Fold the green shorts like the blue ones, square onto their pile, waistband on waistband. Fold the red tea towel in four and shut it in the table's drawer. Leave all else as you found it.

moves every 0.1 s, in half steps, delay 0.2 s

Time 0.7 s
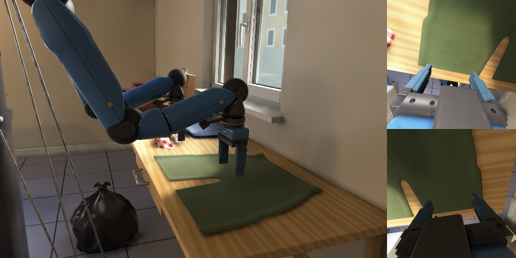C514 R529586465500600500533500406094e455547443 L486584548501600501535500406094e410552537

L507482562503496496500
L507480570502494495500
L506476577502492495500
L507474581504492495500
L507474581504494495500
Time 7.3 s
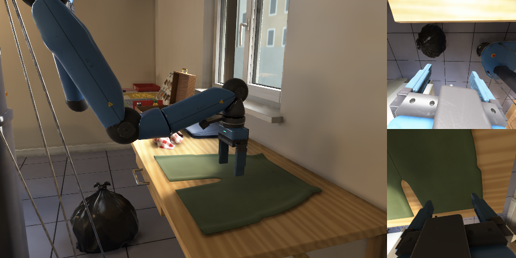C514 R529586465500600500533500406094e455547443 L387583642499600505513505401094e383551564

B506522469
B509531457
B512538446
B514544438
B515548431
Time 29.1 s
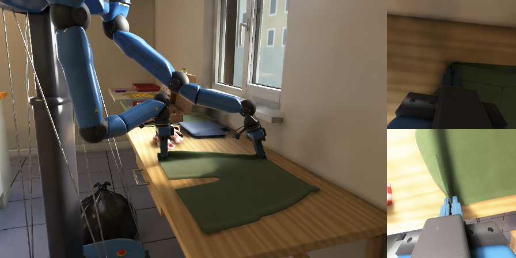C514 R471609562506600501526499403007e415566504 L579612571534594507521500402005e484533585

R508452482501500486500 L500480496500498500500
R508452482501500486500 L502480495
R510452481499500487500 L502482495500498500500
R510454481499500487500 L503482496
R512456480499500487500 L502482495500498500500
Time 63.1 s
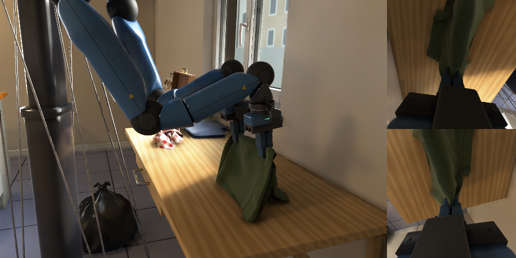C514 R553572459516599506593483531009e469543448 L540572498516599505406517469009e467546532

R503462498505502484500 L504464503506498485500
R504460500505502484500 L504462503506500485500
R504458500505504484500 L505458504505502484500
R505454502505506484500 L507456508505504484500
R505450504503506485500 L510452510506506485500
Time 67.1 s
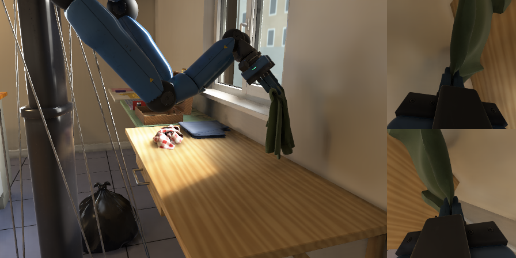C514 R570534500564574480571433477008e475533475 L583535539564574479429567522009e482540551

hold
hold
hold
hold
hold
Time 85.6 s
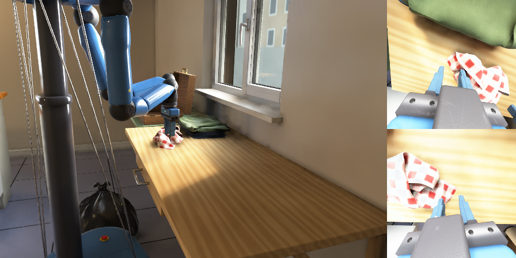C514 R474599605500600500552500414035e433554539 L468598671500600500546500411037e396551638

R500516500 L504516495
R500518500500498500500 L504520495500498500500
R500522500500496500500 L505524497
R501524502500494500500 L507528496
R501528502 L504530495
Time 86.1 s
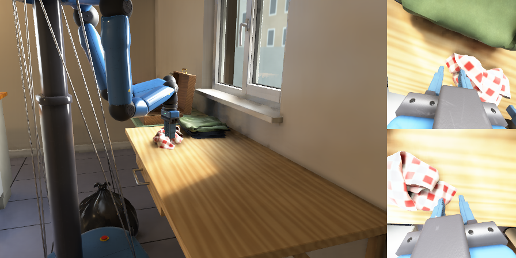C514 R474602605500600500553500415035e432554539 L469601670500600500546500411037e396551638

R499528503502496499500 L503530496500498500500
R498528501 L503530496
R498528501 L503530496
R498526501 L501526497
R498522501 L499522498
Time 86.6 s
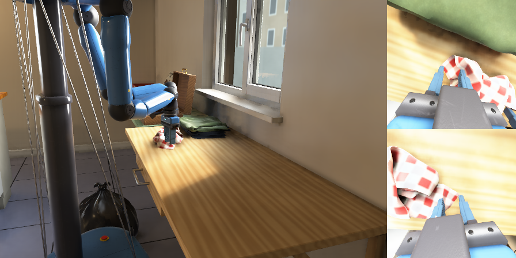C514 R474609606500600500556500417035e432554538 L471609669500600500547500412037e397551638

R501518502 L500518500
R500514500 L500514500500500500497
R500508500 L500508500
R500506500 L499506498
L500506500500500500496
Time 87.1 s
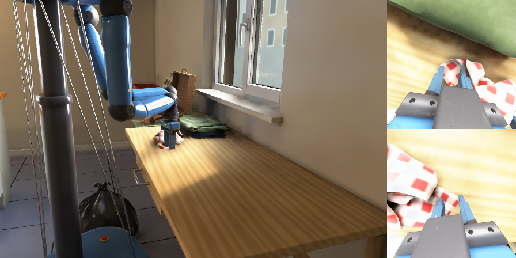C514 R474615606500600500556500417035e432554538 L471615669500600500547500412037e397551638

hold
hold
R500504500498500501496 L498506501500500500497
L498504501500500500508
hold
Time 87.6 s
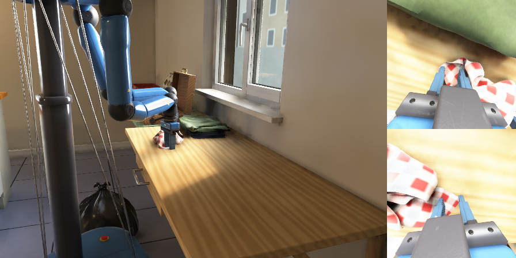C514 R474615606500600501556501417035e432554538 L471615669500600500547500412033e397551638

hold
R500504500500500500496 L498504501499500503497
hold
R498504501 L499506498
hold
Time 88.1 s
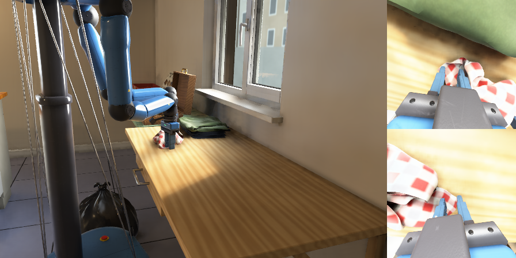C514 R474615606500600500556500417028e432554538 L471615669500600500547500412031e397551638

hold
hold
R500504500500500500496 L498504501501500502496
L499504498
R498504501
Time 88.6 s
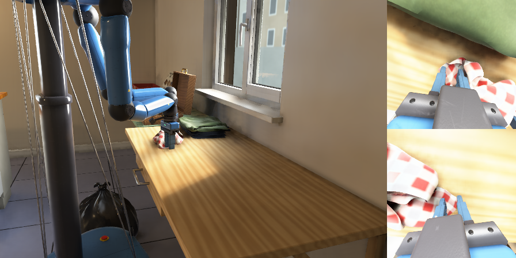C514 R474615606500600500556500417027e432554538 L471615669500600500547500412024e397551638

hold
hold
hold
R500504500498500501497 L497506499500500500496
L499506498
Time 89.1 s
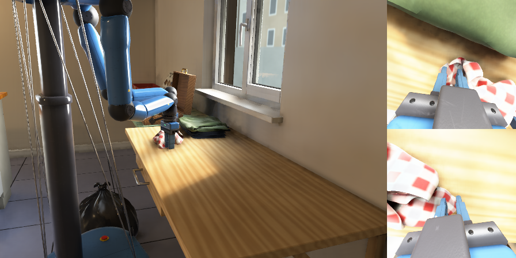C514 R474615607500600501556500417023e432554538 L471615669500600500547500412024e397551638

R498504501
hold
hold
hold
R500504500500500500496 L497504499499500503496
L499504498
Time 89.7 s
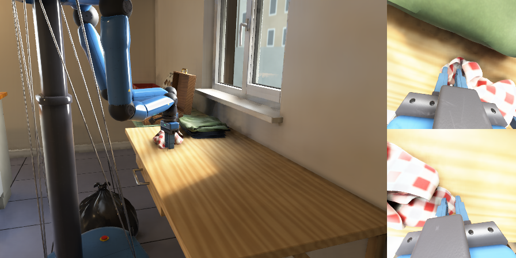C514 R474615607500600500556500417020e432554539 L471615668501600500547500412020e397551638

R498504501
hold
hold
hold
R500504500500500500496 L499506498500500500497
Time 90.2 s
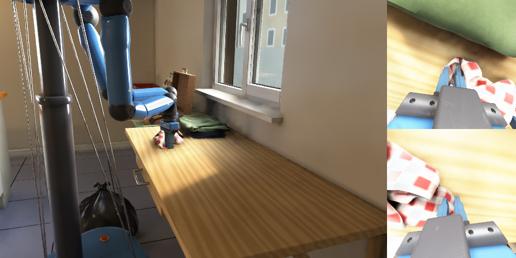C514 R474615607500600500556500417016e432554539 L471615668500600500547500412016e397551638

hold
R500504500
hold
hold
hold
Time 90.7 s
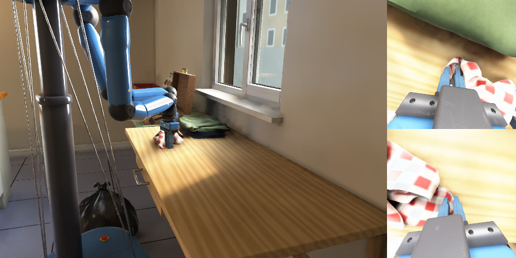C514 R474615607500600501556500417012e432554539 L471615668501600500547500412013e397551638

R500504500498500501494 L499504498499500503493
R500504500498500501494 L499504498499500503493
R498504501500500500494 L500506500500500500495
L500506500500500500500
R500504500500502500495
hold
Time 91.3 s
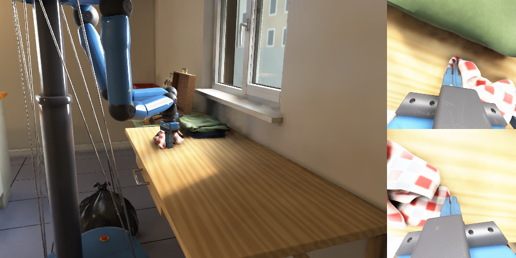C514 R473615607500600500557500418004e432554539 L471615668501600500547500412003e397551638

hold
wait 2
R501504502 L501506497
R499504503
hold
hold
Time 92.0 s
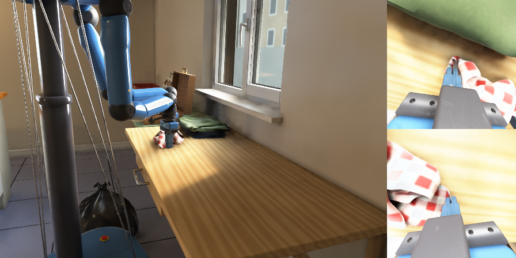C514 R473615607500600500556500417002e432554539 L471615668501600501547500412002e397551638

hold
R500500500 L499502498
R500488500e501484502 L499490498e500484500
R501472502e501466502 L500472500e503466501
R501456502e501456502 L500454500e503456501
R499446498e501456502 L499446498e500458500
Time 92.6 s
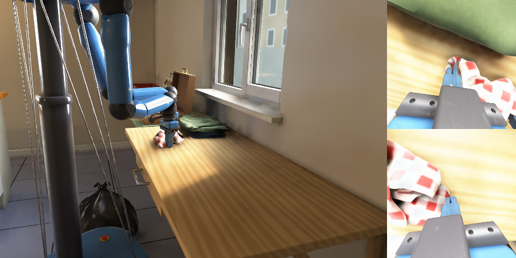C514 R473612608500600500556500417002e433551539 L472612668500600500547500412002e397548638

R499448498e500458500 L499450498e500458500
R500456500e501458502 L500456500e500458500
R500460500e501458502 L500458500e500458500
R500460500e501458502 L500460500e500458500
R500464500e501458502 L500464500e500458500
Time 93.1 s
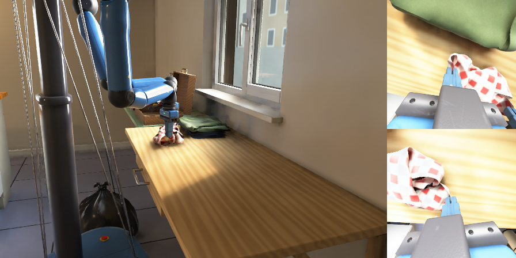C514 R473600608500600500556500417002e433542539 L471600667500600500547500412002e397538638

R500474500e501460502 L500474500e501460502
hold
hold
hold
hold
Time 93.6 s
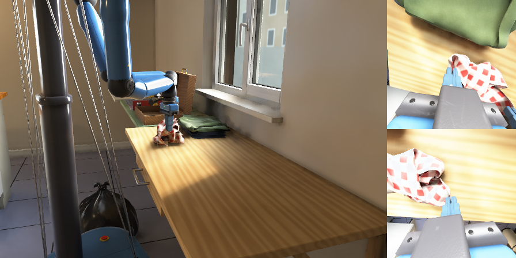C514 R473594608500600500556500417002e433532539 L471594667500600500547500412002e397528638

R500498500
hold
B500499500
B499495499
B497488497
L501498497 B495482495
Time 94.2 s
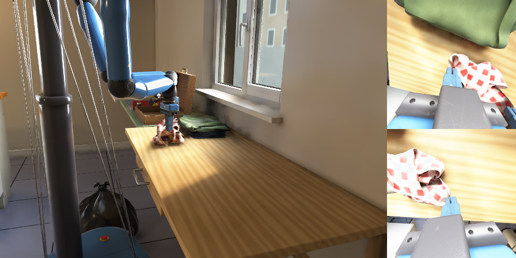C514 R473594608500600500556500417002e433532539 L472594667500600500547500412002e397529638

B494477493
B493472492
B492467491
B491462490
B490459488
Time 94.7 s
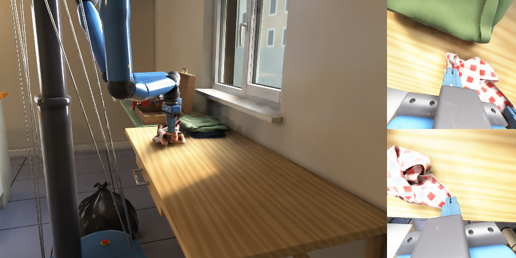C514 R477594596500600500554500416002e435532528 L477594655500600500545500411002e402529627

B489455487
B488452487
B488450486
B487448485
B487447485
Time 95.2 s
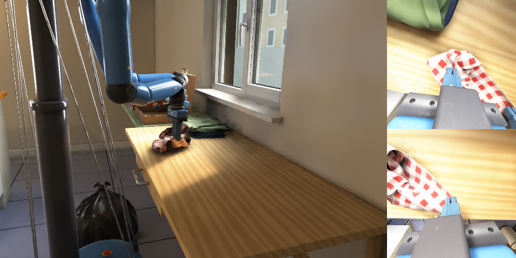C514 R485594569500600500550500414002e440532502 L487594628500600500541500409002e411529603

B487446485
B487447485
B487448485
B487449486
B488450486
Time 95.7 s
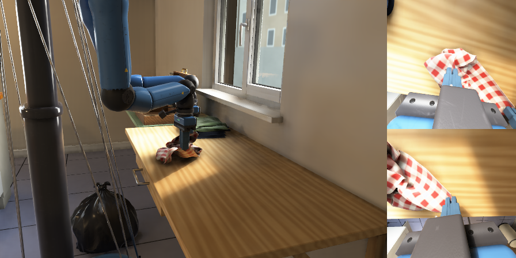C514 R494594534500600500545500411002e445532470 L499594593500600500536500407002e422529573

B488454487
B489457488
B490460489
B492465490
B493470491
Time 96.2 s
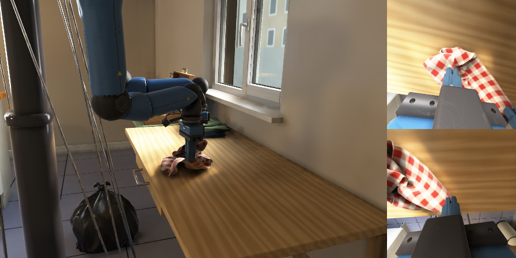C514 R500594499500600501540500408002e447532437 L509593558500600500531500405002e431529541

R499500503498500501500 B494475493
B495480494
B496485496
B498491498
hold
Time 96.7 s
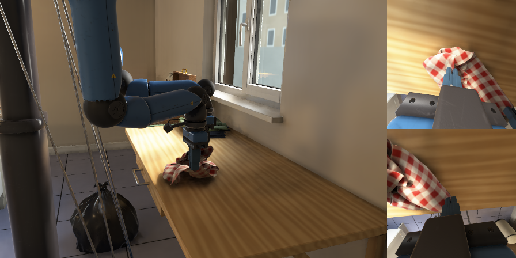C514 R502594483500600500538500407002e448532425 L513593542500600500528500404002e434529528

hold
hold
hold
hold
hold
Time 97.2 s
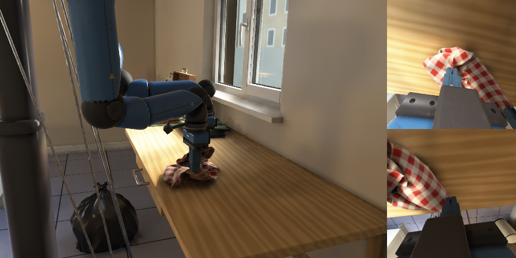C514 R502594481500600500538500407002e448532422 L513594540500600500528500404002e434529526

hold
hold
hold
R504490500 L501490502
R510480497501500497500 L501480502501500497500
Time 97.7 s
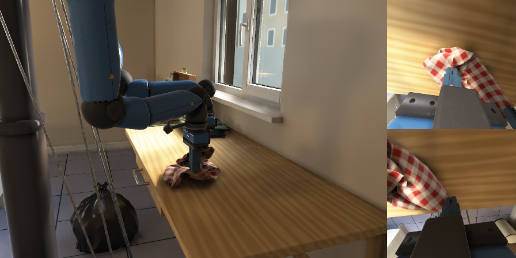C514 R502594481500600500538500407002e448532422 L513593539500600500528500404002e434529526

R516472496503500496500 L503474501
R517468493502502495500 L503470501501500497500
R521464493502502495500 L504462503501500497500
R524460493502500495500 L505458504502500495500
R529452495503500494500 L507454505502500495500
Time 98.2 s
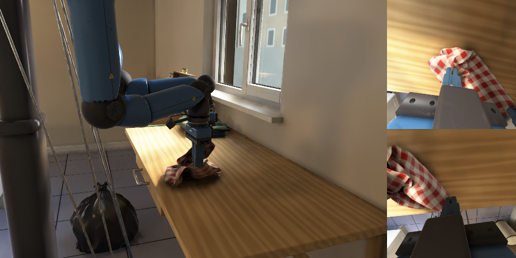C514 R505588480502600501537500407002e448532422 L514588540502600501528500404002e434529526

R531448494502502492500 L509450504502502495500
R533444493502502492500 L510444506502502495500
R537440493502500492500 L510440506502500495500
R540436494502500492500 L512436505502500495500
R540436494504502491500 L514436504503500494500
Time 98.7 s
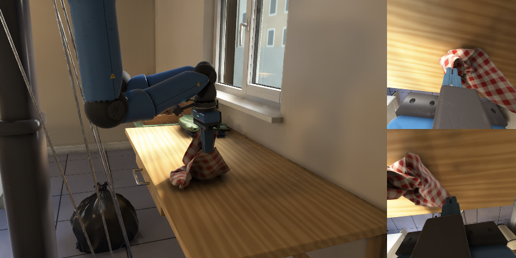C514 R513575478509600504537500407002e450532423 L516575541507600502527500404002e433529526

R541436495504502491500 L515436506502500492500
R542436497504502491500 L516436507501500493500
R542436497503502489500 L516436507502500492500
R545436498504502486500 L517438506505500488500
R546434500506502485500 L519436505506498485500
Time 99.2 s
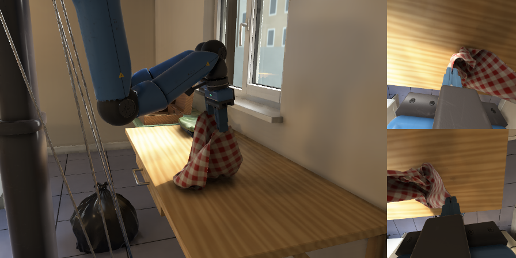C514 R525557477517598508536501407002e456531428 L519557543514599504528500404002e438528527

R545436498506502485500 L519436505505498484500
R546436500505500484500 L520436507505498484500
R547436501505502484500 L523438508505498484500
R547436501506502485500 L524438510505498484500
R547438501506502485500 L525438509504500482500
